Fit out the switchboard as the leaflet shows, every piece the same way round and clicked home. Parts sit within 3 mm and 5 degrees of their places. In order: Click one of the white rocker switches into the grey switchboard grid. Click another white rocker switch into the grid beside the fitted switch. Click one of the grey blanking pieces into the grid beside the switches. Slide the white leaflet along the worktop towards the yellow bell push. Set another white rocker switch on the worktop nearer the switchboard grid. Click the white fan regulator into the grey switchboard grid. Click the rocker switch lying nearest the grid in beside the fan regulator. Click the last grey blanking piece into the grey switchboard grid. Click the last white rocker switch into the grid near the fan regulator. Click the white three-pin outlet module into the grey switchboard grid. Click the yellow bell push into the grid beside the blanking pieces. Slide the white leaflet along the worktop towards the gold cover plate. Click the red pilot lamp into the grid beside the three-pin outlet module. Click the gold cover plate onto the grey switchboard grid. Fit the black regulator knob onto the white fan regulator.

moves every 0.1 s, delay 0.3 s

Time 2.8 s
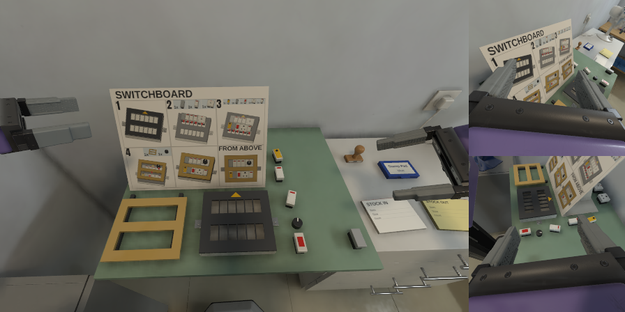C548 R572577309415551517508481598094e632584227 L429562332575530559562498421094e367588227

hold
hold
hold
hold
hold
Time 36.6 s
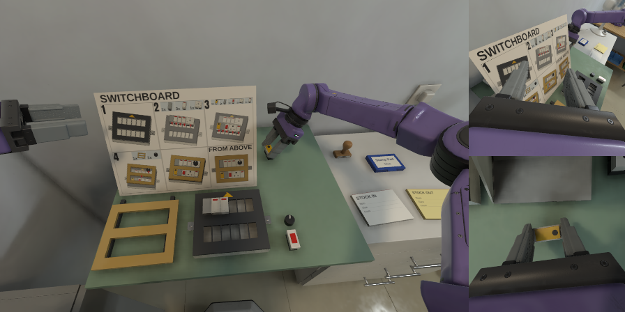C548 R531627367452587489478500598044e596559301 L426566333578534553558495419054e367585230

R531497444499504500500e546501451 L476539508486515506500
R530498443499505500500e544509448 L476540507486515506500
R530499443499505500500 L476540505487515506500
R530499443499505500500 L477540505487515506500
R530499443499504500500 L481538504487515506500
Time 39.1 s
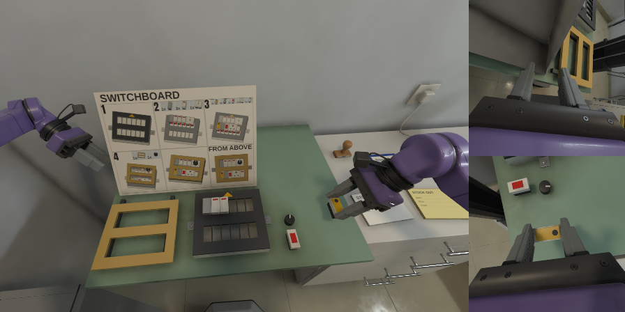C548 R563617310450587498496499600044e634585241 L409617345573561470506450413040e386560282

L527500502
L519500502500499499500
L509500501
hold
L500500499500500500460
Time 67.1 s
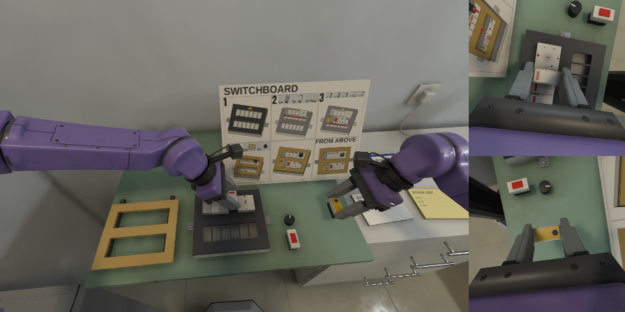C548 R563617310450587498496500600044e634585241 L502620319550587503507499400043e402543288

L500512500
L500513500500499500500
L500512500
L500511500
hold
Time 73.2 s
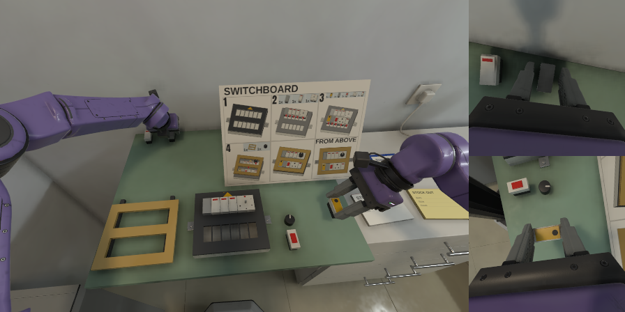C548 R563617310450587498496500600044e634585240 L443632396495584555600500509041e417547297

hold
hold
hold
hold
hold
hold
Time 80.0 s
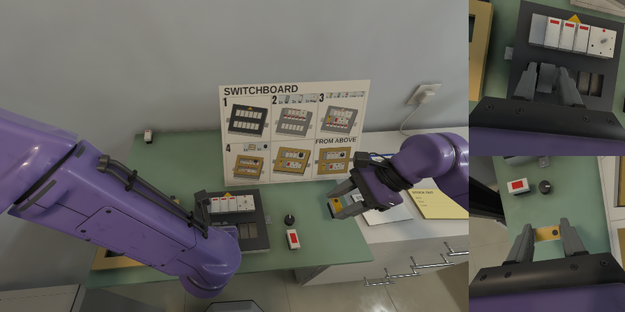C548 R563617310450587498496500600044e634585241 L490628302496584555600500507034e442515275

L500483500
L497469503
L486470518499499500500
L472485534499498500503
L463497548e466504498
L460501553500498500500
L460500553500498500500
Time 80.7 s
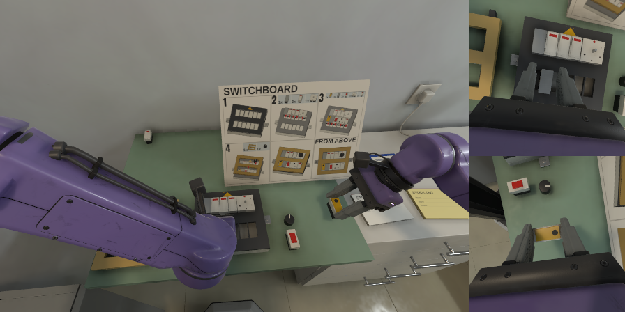C548 R563617310450587498496499600044e634585241 L487620305496584554600500507034e434512272

L460500552501497500503
L459500551
L459501552501498501500
L459500553500498501500e483511505
L459500553500498501500e486512507
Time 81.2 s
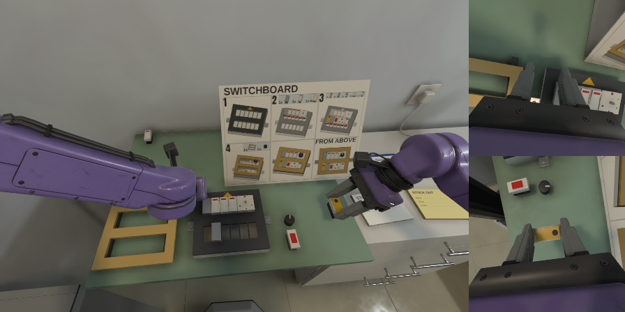C548 R563617310450587498496499600044e634585241 L471620328495584554599499510040e419516272

L459500553500498500500e487513509
L459500553501497500500e487516511
L459501553e488518513
L459501553501498500500
L459500553501498500500
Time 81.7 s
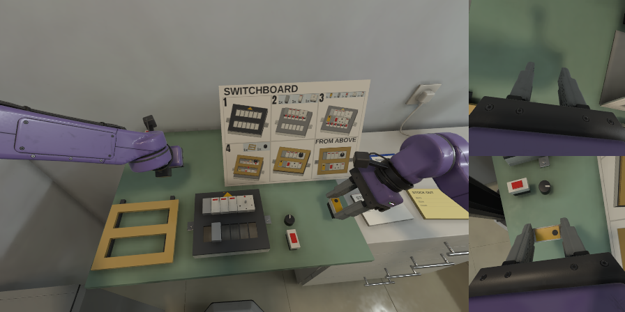C548 R563617310450587498496499600044e634585240 L455620348493584553599500512040e411521274

L459500553
L459500553500498500500
L460500553500498500500
L460500553500497500500
L462500550
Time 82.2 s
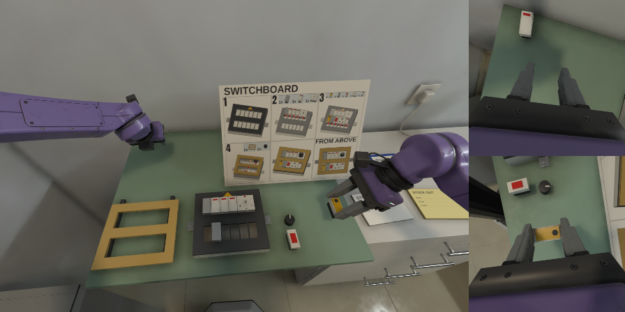C548 R563617310450587498496499600044e634585240 L438620371492584553599500516040e406530281

L474500535
L487500518
hold
hold
L501499500501500501500
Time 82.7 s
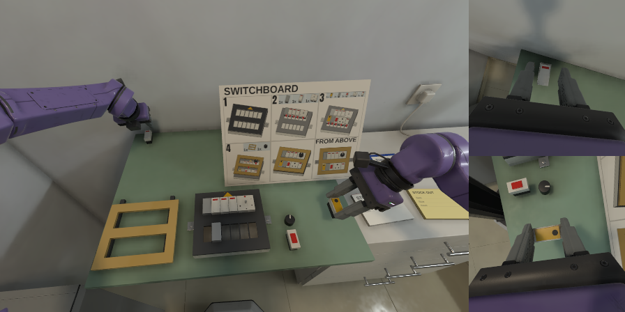C548 R563617310450587498496500600044e634585240 L421621393490585552598500519040e405542289

hold
hold
L500516500501500500500
L501530500
L501535500
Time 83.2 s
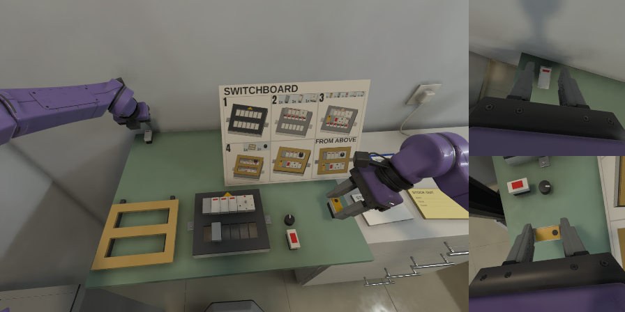C548 R563617310450587498496500600044e634585241 L421620394490584553598500519040e405543290

L500526501
L500514500
hold
hold
L500500499500500500460
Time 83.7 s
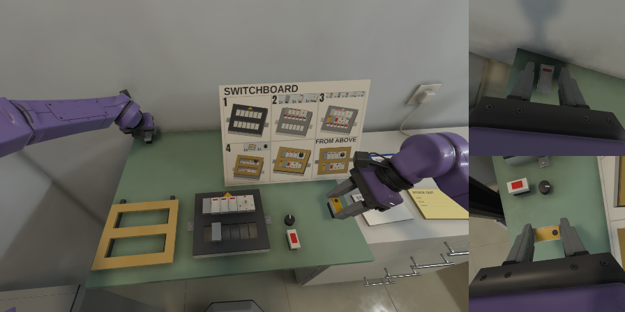C548 R563617310450587498496500600044e634585240 L421630394490584553598500519040e406547292

hold
hold
hold
hold
hold
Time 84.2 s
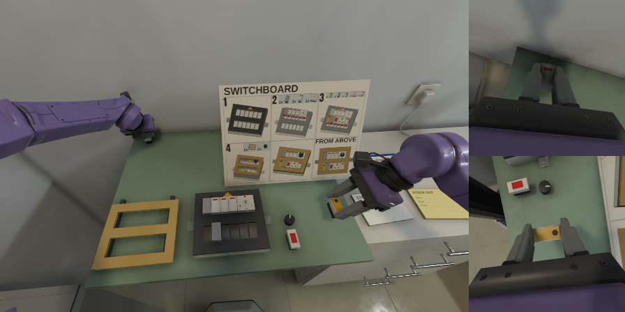C548 R563617310450587498496500600044e634585240 L421632394490584554598500519021e406548293

L500478500
L502457499e499479488
L511447491e499470483
L521456479500501500500e501468481
L534474467500502500500
L541488460
L545498456
L546500455499501500500
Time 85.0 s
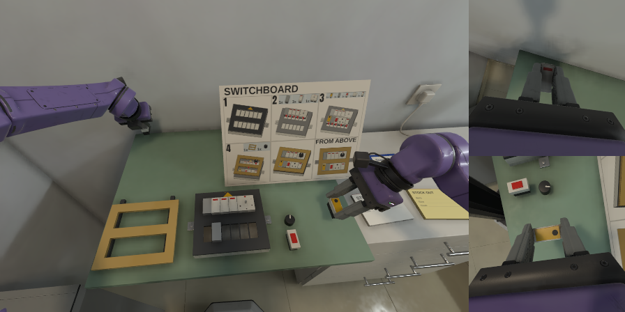C548 R563617310450587498496500600044e634585240 L423619392490584554598500519021e406539288

L548501454499502500500
L548501453
L548501453499502500500
L547501454500502500500e520480490
L547501454e522482491
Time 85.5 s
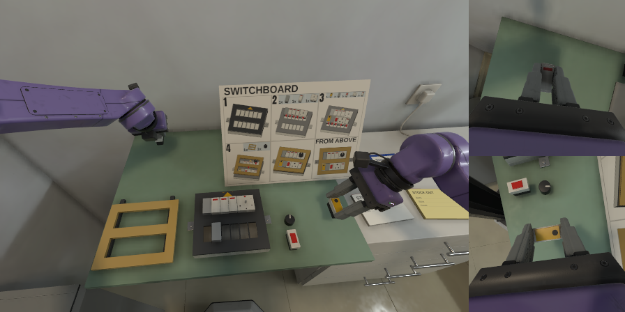C548 R563617310450587498496500600044e634585241 L443614373491583554599500516021e409527280

L547501455500502499500e524483492
L547501455499502499500
L547501455
L547501454499502500500
L547501454
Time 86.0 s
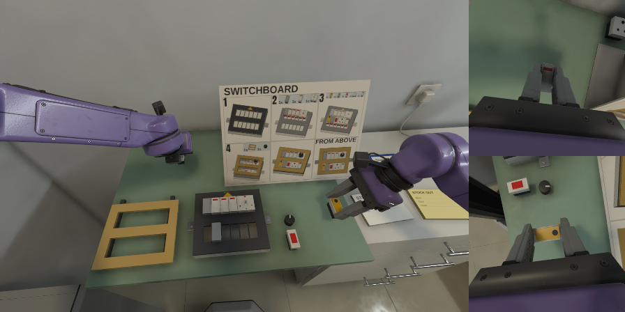C548 R563617310450587498496500600044e634585241 L461614355492583555599500514021e418519276

L547500454500502500500
L547501454500502500500
L547500455e533494494
L547500455499502500500e535495494
L547500455499502499500e535497494
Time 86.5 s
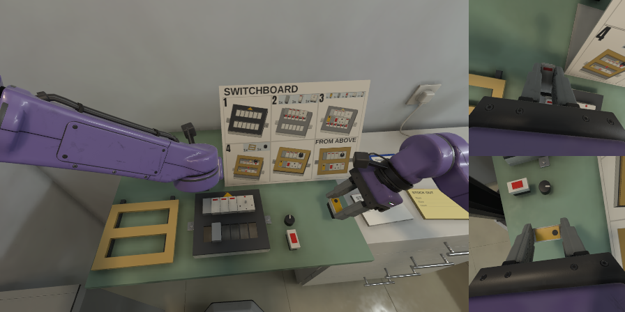C548 R563617310450587498496500600044e634585240 L483614333494583555599500511021e429514274

L546502455499502499500e536499495
L542510459
L536516466500502500500
L524515478
hold
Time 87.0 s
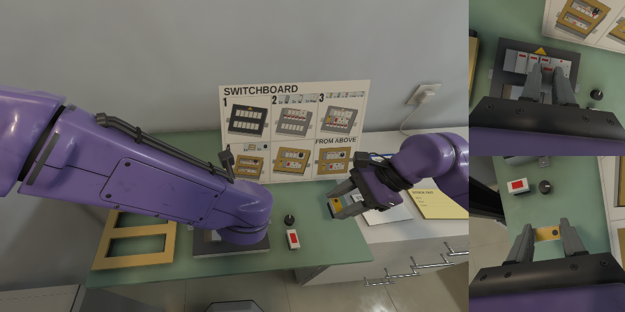C548 R563617310450587498496500600044e634585241 L502614315495583555600500509021e445512271

L503503497499500499500
hold
L499500500
L500500500
L500505500
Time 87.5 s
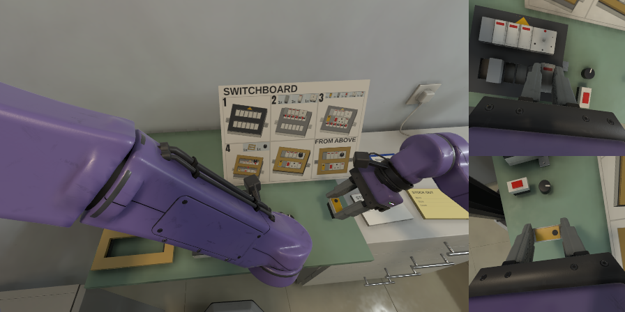C548 R563617310450587498496500600044e633585240 L513619304496584555600500507021e455514271

L500511500e504506508
L499514500e505509512
L499514500e504510513
L499513500e505508509
L500513500e506507506
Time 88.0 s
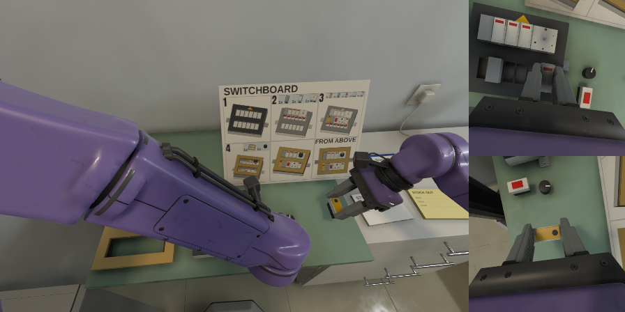C548 R563617310450587498496499600044e634585241 L513620304496584554600500507021e456515272

L500512500
L499512500
L499512500
L499512500
L499511500
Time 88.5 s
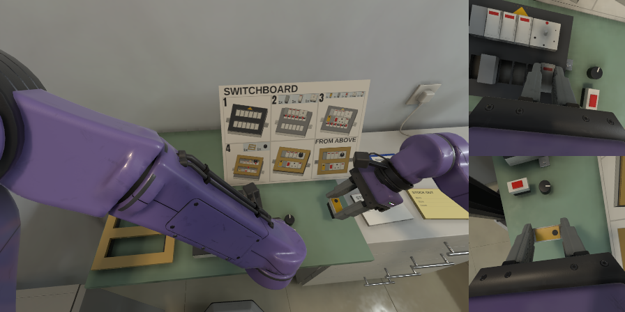C548 R563617310450587498496499600044e634585241 L513626304496584555600500507021e458518276

hold
L499504500
L499502500
L499501500
hold
hold
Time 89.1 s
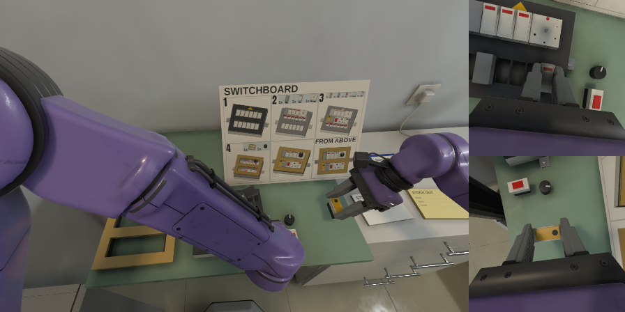C548 R563617310450587498496499600044e634585241 L513628304497583555600499507021e460519277

L500500500500500500500
hold
hold
hold
L500500500500500500513
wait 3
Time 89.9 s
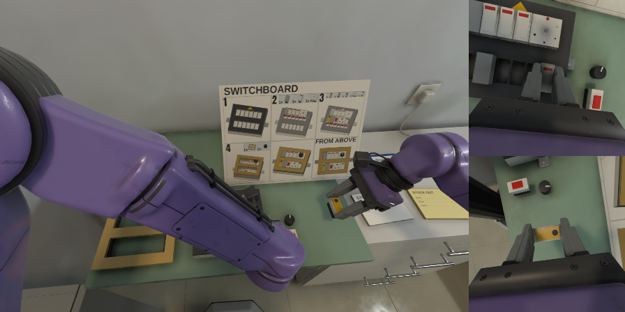C548 R563617310450587498496500600044e634585241 L513628303496584555600500507022e460519276

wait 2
L499483500
L497469503
L486469517501505500500
L471483533502510500514
L461494546503514499500e452495501
L457498550503515499524
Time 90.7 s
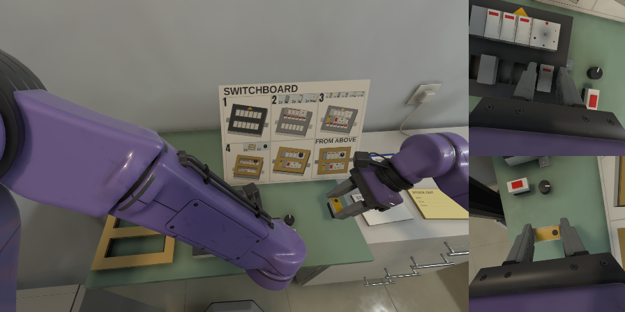C548 R563617310450587498496500600044e633585240 L513624304497584555600500507034e456517275

L457498549504516499500
L457497548504516500515
L458497548504516500500
L458497549504515499500e455509498
L457498550504515499500e459510497
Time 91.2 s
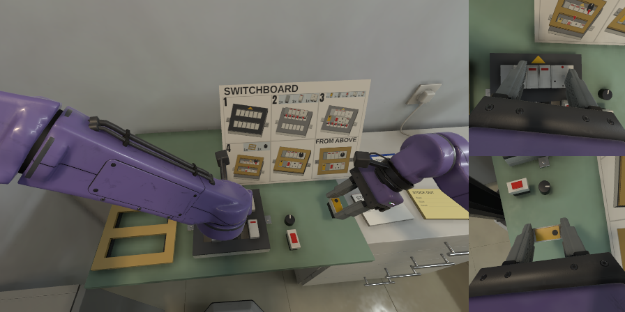C548 R563617310450587498496500600044e634585240 L499619322508581557599499488063e436515275

L458498550505515499500e465511497
L464499552505516499500e476512502
L473500555504516499500e496509508
L488502555503514499500e515507516
L503502553503512499500e514515524
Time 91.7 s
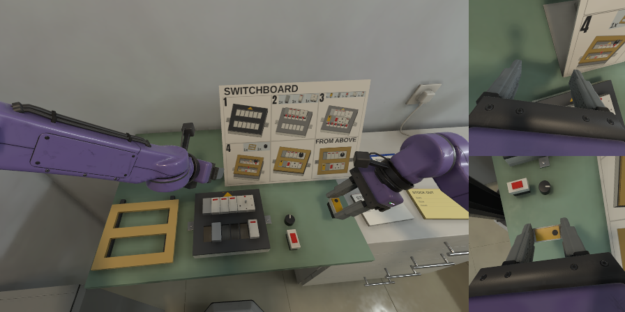C548 R563617310450587498496499600044e634585240 L482618341522578558594499467078e416519275

L515503552504510499500
L523504554504510498500
L526507554503509498500
L528508550502507498500
L531509543501505498500
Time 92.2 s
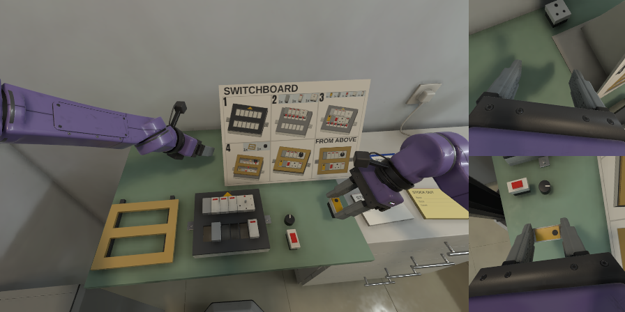C548 R563617310450587498496499600044e633585241 L476619367536575556584500446078e416526283

L534508536
L535509531
L534509528
L529508523
L519504514
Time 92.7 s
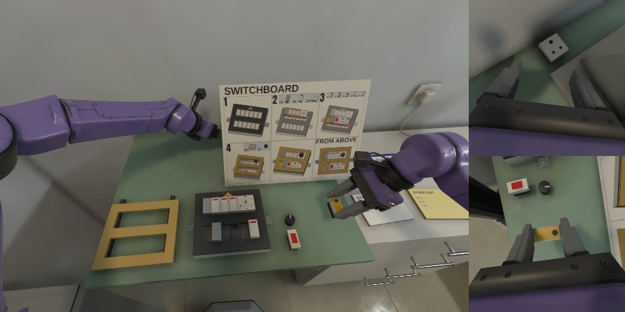C548 R563617310450587498496500600044e634585240 L488623388543572554578500437078e416549298

L510501505
hold
hold
hold
hold
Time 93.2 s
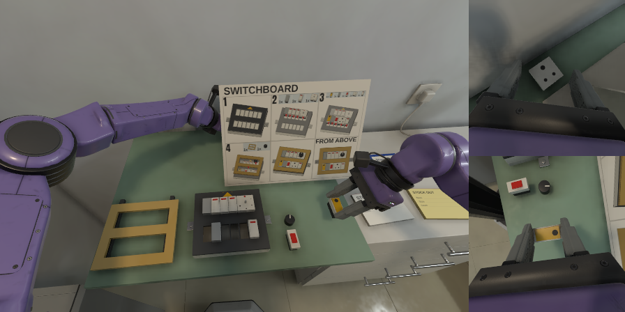C548 R563617310450587498496500600044e634585240 L498626396544572554578500437078e427558303

hold
L502500500
hold
hold
hold
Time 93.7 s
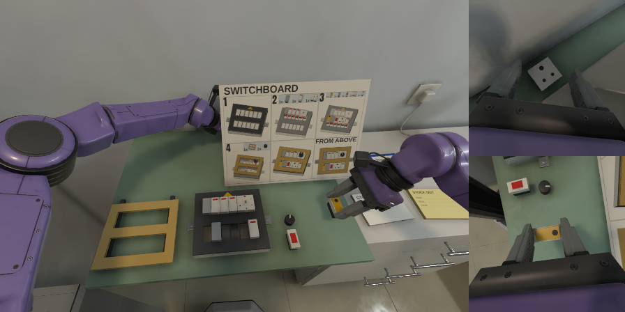C548 R563617310450587498496500600044e634585240 L499625396544572554578500437078e427558303

L500512499
L500523499500500501500
L500527499
L500520500
L499512500
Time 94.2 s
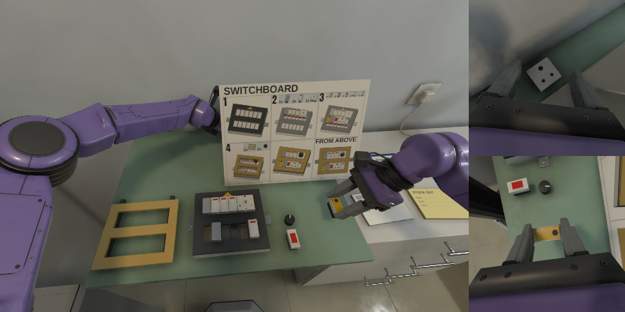C548 R563617310450587498496500600044e634585241 L499626397544572554578500437078e427558304

hold
hold
L500500500500500500460
L500500500500500500460
L500500500500500500460
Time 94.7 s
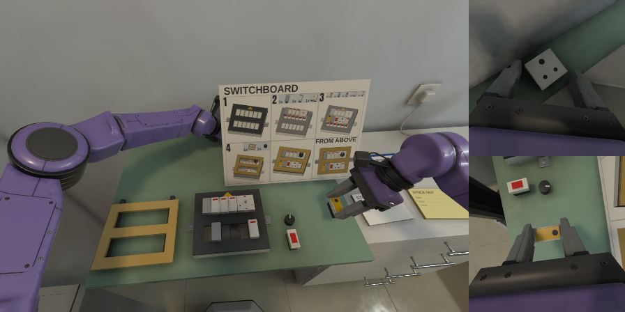C548 R563617310450587498496500600044e634585241 L499634396543572554578500437078e429562305

L500500500500500500490
L499500500500500500490
L499500500500500500490
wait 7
L499500500
hold
hold
hold
L494488493e493485496
L486477485e484471491
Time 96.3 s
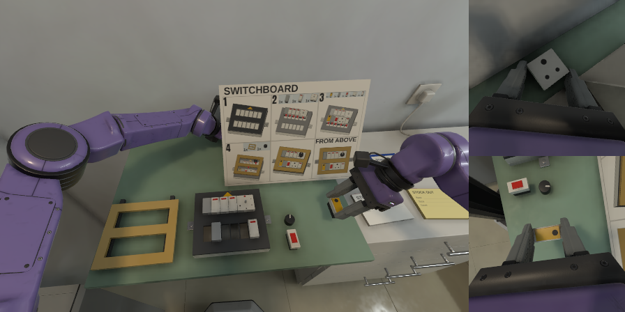C548 R563617310450587498496500600044e634585241 L499634396543572554578500437063e428562305

L474473472
L464480460
L457489452500501500500
L454496450
L454500449499502500500e465468466
L455502449e469471465
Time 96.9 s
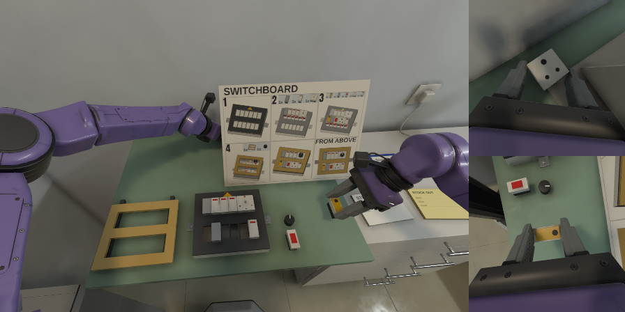C548 R563617310450587498496500600044e634585240 L491627389543572555578501437063e420551300

L455503448499502500500e474471464
L458506449499502499500e491467467
L465515457e520464481
L474523468499501500500e531474495
L484519483
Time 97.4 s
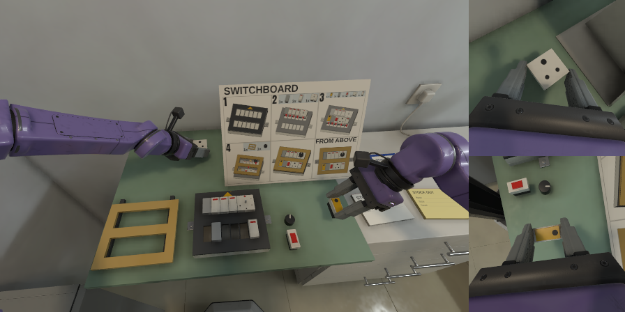C548 R563617310450587498496500600044e634585240 L471626367544572554577501436063e406535285

hold
L497503499
hold
hold
hold
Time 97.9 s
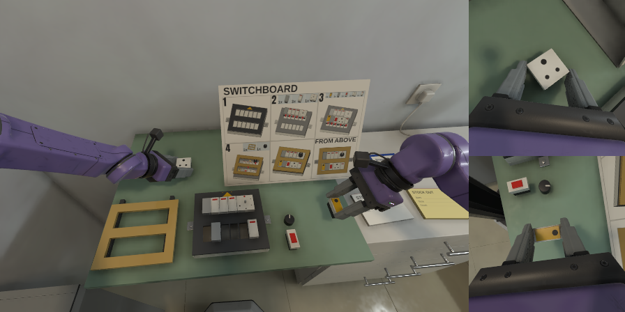C548 R563617310450587498496500600044e633585240 L460633355545572552576500435063e412526281

L501502500
L500504500
L499505500
L499505500
L500505500
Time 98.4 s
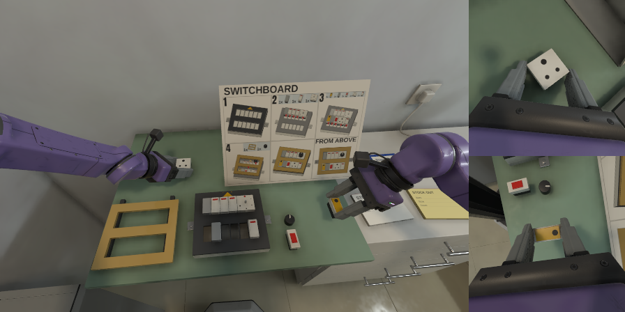C548 R563617310450587498496500600044e634585240 L460633355545572552576500435063e413526281

L500500500
hold
hold
hold
hold
